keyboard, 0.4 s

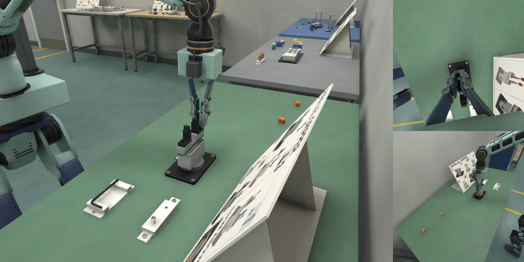R 7 333 681, -1 100 0, 92 0 -38, 9. Base. Camera 455, 0 48 88, 100 0 0

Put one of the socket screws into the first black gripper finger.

> d4 s4 k1 e44 z6
